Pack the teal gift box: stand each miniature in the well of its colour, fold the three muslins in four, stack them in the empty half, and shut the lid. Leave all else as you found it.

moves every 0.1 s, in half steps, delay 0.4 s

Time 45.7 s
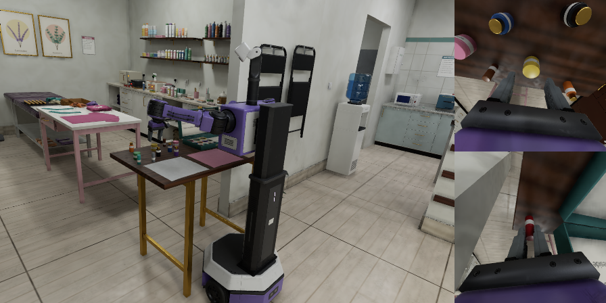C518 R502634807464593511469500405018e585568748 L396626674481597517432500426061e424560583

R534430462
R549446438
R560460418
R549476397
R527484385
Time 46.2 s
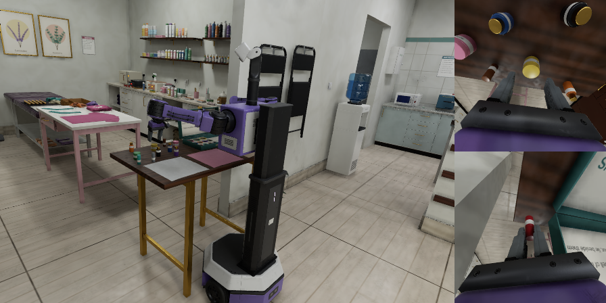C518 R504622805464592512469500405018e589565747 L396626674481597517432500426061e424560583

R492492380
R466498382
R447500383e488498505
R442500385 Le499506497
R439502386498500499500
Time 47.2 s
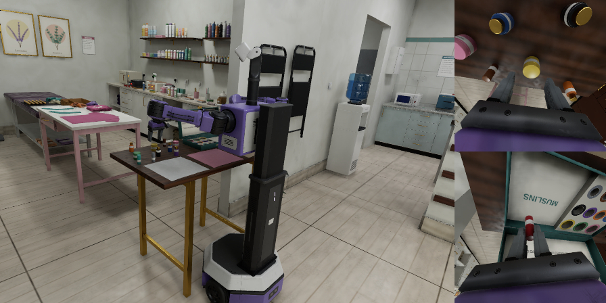C518 R503615763464593512469501405018e606564743 L396626674481597517432500426061e424560583

R440500388e421468508
R441500386e414470504
R441500386e407472500
R441500386e402470493
R438500387e398466486
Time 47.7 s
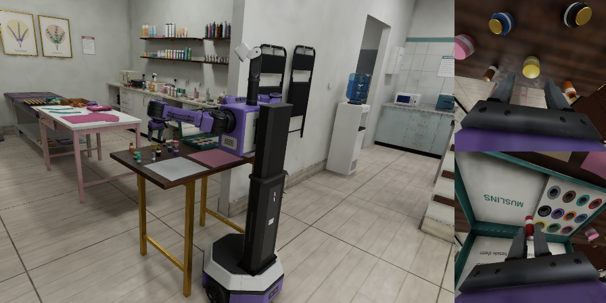C518 R490615740465593512469501405018e594558745 L396626674481597517432500426061e424560583

R440502388e396466478
R444506397e400476476
R452512408e409484474
R464520431e430496478
R475528453
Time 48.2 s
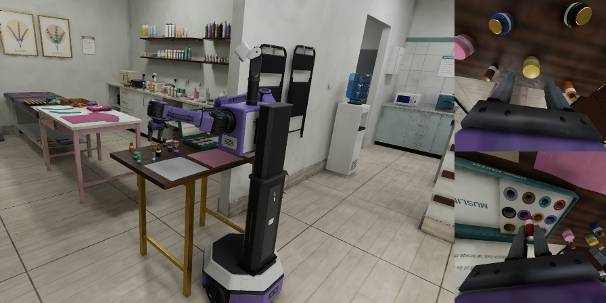C518 R478615717465593512469500405018e575551745 L396626674481597517432500426061e424560583

R486536475
R492542485
R497542494
R499538497
R500524500
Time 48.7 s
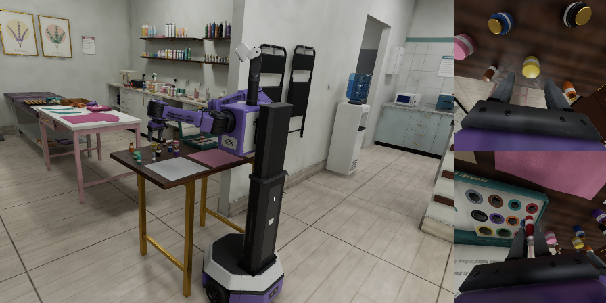C518 R469619701465593512469500405018e557548740 L396626674481597517432500426061e424560583

hold
hold
hold
R500502500
R498502499
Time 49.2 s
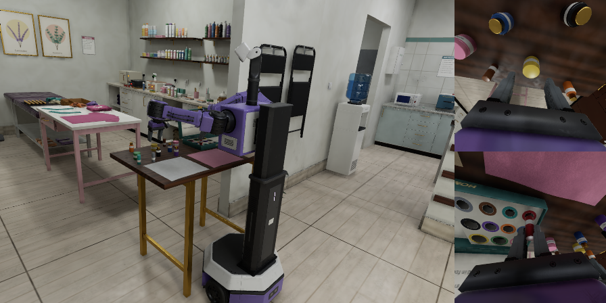C518 R468626700464593512469500405018e554550739 L396626674481597517432500426061e424560583

R498508499
R498510499e496512503
R500514500
R500516500
R501518498
R501518498
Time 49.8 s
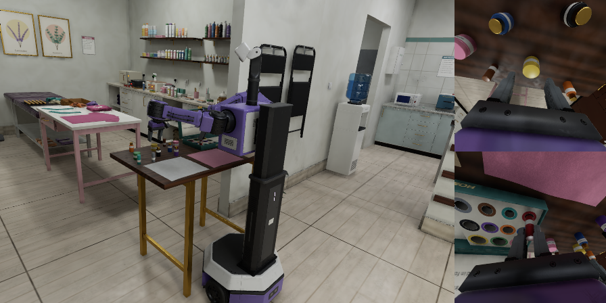C518 R468627700464593512469500405018e553551739 L396626674481597517432500426061e424560583

R500516500
R500516500
hold
hold
hold
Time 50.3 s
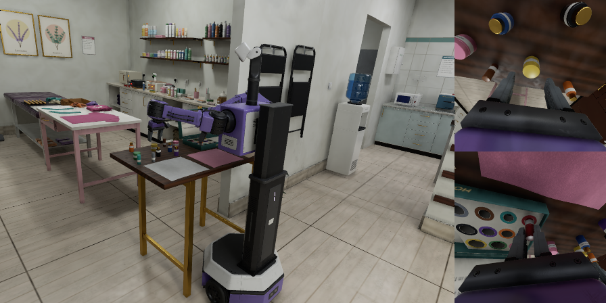C518 R468631699464593512469500405018e552553740 L396626674481597517432500426061e424560583

hold
R502500501500500500512
hold
hold
hold
hold
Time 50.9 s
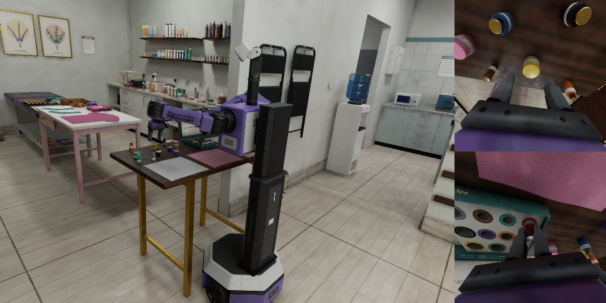C518 R468632699464593512469500405018e552554740 L396626674481597517432500426061e424560583

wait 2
R500488500
R500474500
R499454497
R501442498e513476498
R506436501e521474500
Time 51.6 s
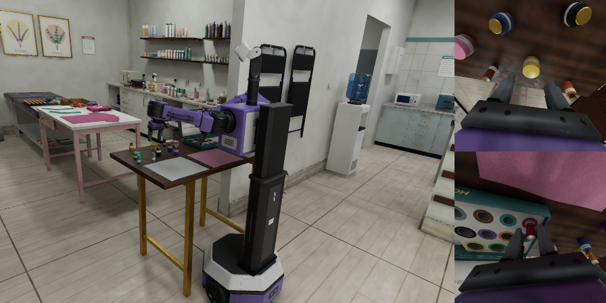C518 R468632700464593512469500405030e552554740 L396626674481597517432500426061e424560583

R518438509501500498503e530476503
R539446521498504495500e546474507
R563456531496510491500e568478514
R587466542492514489500e588486518
R601474549493516487503e603494519
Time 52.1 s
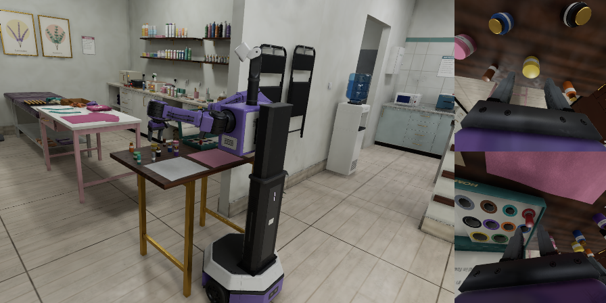C518 R469623699464593512469500405030e554550740 L396626674481597517432500426061e424560583

R609478554493518487500e611504517
R612480553491518486503
R614480554491518486500
R614480554492516485500
R614480554492516485500
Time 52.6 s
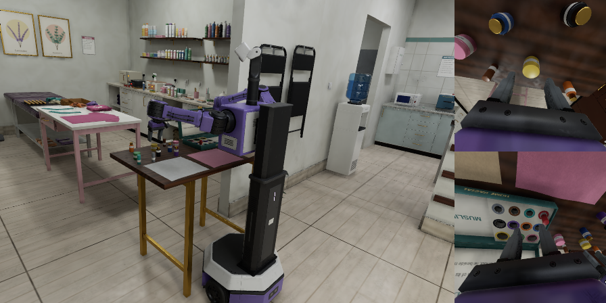C518 R483614707471595511462499407036e568546742 L396626674481597517432500426061e424560583

R612480553492516485504e614538486
R612478553492516485500e610550482
R612480553492518485500
R614480554492518485500
R614480554492518485504
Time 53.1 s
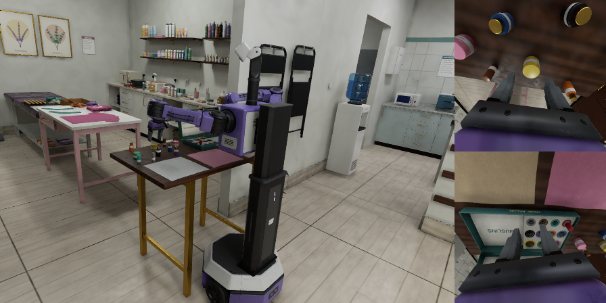C518 R506610718480598508451498413043e593549743 L396626674481597517432500426061e424560583

R614478554492516485500
R612480553492516485500
R605480550494516486500
R595482547495516488503
R578486537497512489500
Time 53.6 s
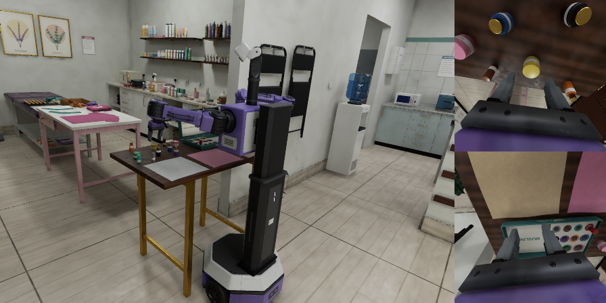C518 R529605729490599505441498419047e615561738 L396626674481597517432500426061e424560583

R557490528496508491500
R533494515
R516498509
R505500503501502498500
hold
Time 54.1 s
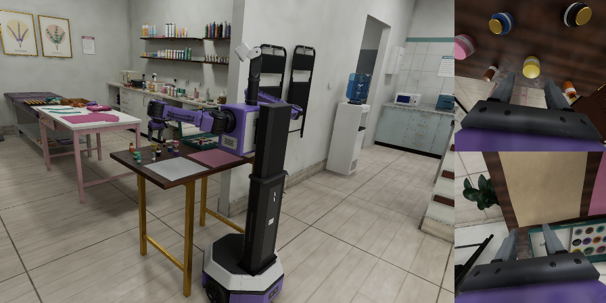C518 R549601738498600501433499425050e628574730 L396626674481597517432500426061e424560583

R500500500
hold
L500506500
L500514500
L500524500502502501500
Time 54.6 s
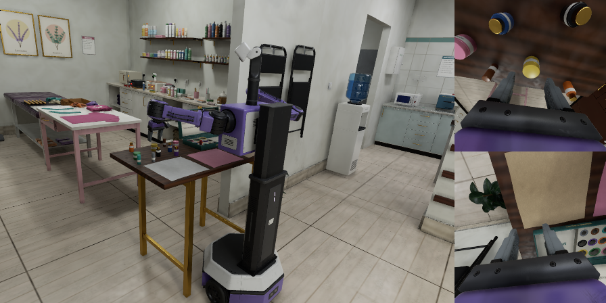C518 R552601740500600500432500427050e629576729 L396626674481597517432500426061e424560583

L498532499
L500536500
L500536500
L500532500
L500530500
L500522500
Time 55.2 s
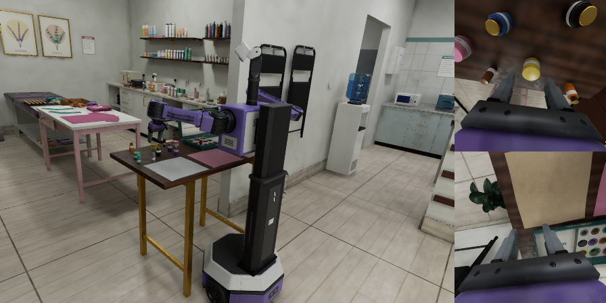C518 R552601740500600500432500427050e629576729 L396629674481596518432500427061e424561583

L500514500
hold
hold
L501500498500500500495
hold
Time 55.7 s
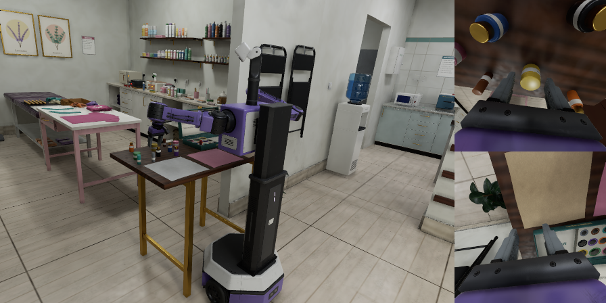C518 R552601740500600500432500427050e629576729 L396636674481596518432500427061e424563584

L500500500500500500495
hold
L500498500500500500495
hold
L500498500500500500495
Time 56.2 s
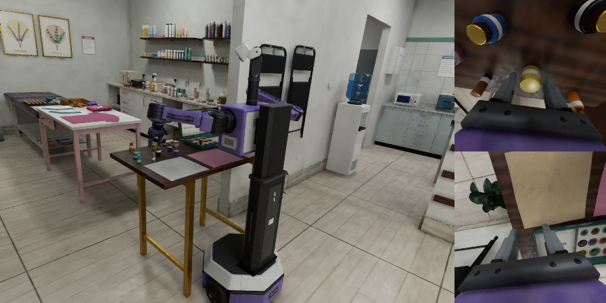C518 R552601740500600500432500427050e629576729 L396637674481596518432500427056e424564584

L500500500
L500500500500500500495
hold
hold
hold
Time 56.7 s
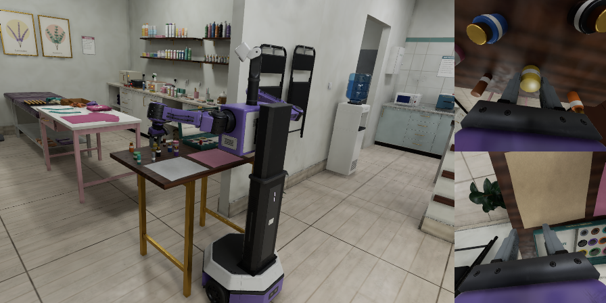C518 R552601740500600500432500427050e629576729 L396637674481596518432500427041e424564584

L500500500500500500495
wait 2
L500488500
L500470500e500498496
L500442500
L502420501
L511404506
L524406515
L552432535e506468523
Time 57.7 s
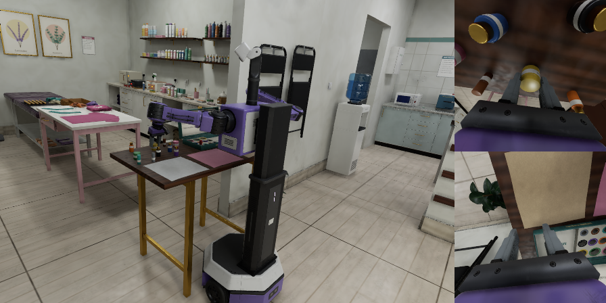C518 R552601740500600500432500427050e629576729 L396635674481596518432500427039e424563584

L576462552e506474544
L596488567e507478558
L603496571e510480566
L606500573e512482570
L605500570e515486574
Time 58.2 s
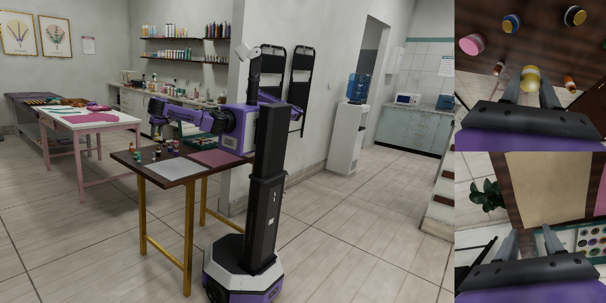C518 R552601740500600500432500427050e629576729 L400618676481596518432500427039e425557584

L604500572e521484579
L604500572e526484582
L602500577500502500500e532486588
L597500581500504500500e536494590
L591502588500512500500
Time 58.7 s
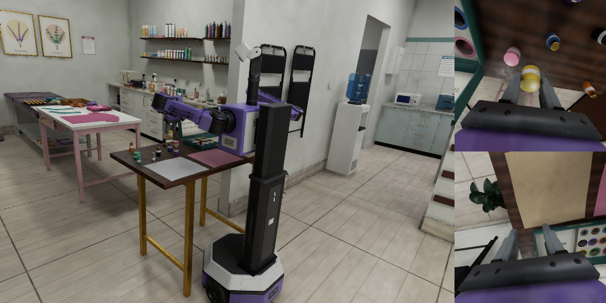C518 R552601740500600500432500427050e629576729 L420617690481596518432500427039e427553597

L587504592501518498500
L581504598501524498500e550518593
L579504602503526499500e556524591
L576504604502528501500e563530590
L576504604502528501500e571532588
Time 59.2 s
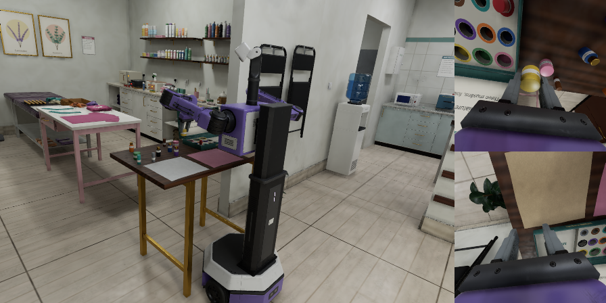C518 R552601740500600500432500427050e629576729 L440617706481597518430499428039e434550615

L572504602502526501500e580534588
L570506599502524501500e586538580
L559514581502522501500
L544524562502518501500
L525536538
